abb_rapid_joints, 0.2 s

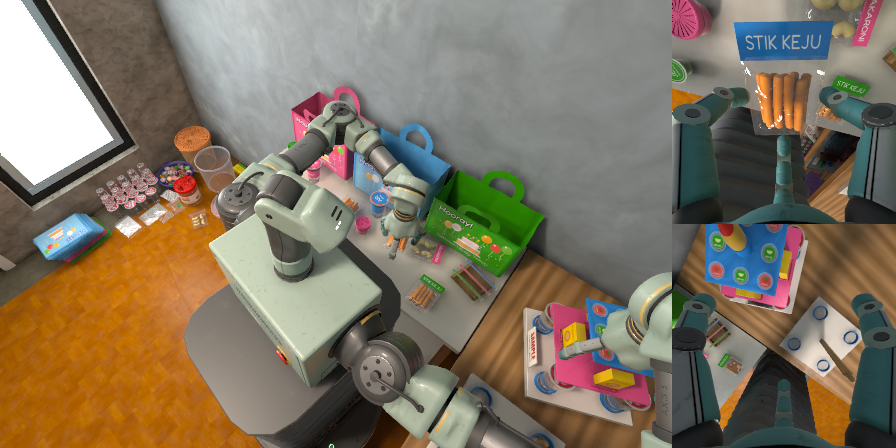R joints 129 80 -94 118 -145 148 -39, 369 -471 376, 24 -18 -95, -95 -26 -19, 142, tips 0 -82 147, 71 41 147, -71 41 147. L joints 88 18 -94 119 -127 105 33, 378 22 140, 1 0 -100, 82 -57 0, 74, tips 0 49 147, 41 -24 146, -34 -19 146. Torso joints 325. Base. Camera -115 -270 1033, 38 43 -82, 75 -67 0
T_ROB_R: MoveAbsJ [129.3,80.3,-93.6,117.8,-145.3,148.1,-39.5], vmax, fine, tool0;
T_ROB_R: g_MoveTo 142.1;
T_ROB_R: Set_thumb [0.0,-81.8,146.7];
T_ROB_R: Set_index [70.7,40.8,146.7];
T_ROB_R: Set_middle [-70.7,40.8,146.7];
T_ROB_L: MoveAbsJ [88.4,18.2,-94.3,118.9,-127.1,104.6,33.5], vmax, fine, tool0;
T_ROB_L: g_MoveTo 74.5;
T_ROB_L: Set_thumb [0.0,49.1,146.5];
T_ROB_L: Set_index [41.1,-24.5,146.4];
T_ROB_L: Set_middle [-33.6,-19.3,145.6];
Set_torso [324.7];
Set_base [0.0,0.0,0.0];

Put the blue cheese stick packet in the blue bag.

T_ROB_R: MoveAbsJ [129.3,80.4,-93.6,117.8,-145.4,148.1,-39.5], vmax, fine, tool0;
T_ROB_L: MoveAbsJ [95.1,23.1,-89.6,115.3,-121.2,110.0,35.6], vmax, fine, tool0;
T_ROB_L: g_MoveTo 59.4;
T_ROB_L: Set_thumb [0.0,43.2,145.6];
T_ROB_L: Set_index [36.4,-17.9,145.6];
T_ROB_L: Set_middle [-33.3,-19.1,145.5];
Set_base [0.0,-0.1,0.0];
